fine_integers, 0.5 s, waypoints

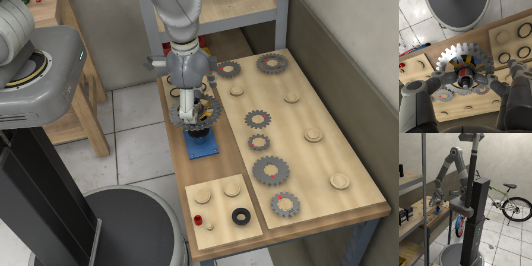R 428 19 929, 0 0 -100, 17 99 0, 33, tips 0 -29 158, 30 100 174, 0 27 160, -30 99 174. Base. Camera 507 -669 1567, -8 68 -73, 99 0 -11
42830,1855,92873,-2693,-31285,-35,3295,0,-2896,15815,3034,9993,17389,0,2729,16008,-3034,9894,17397,0,0,0

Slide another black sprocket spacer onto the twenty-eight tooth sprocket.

42819,1862,92874,-2693,-31288,-38,3664,0,-3151,15818,3034,9799,17503,0,2982,16011,-3034,9655,17552,12,-1,0
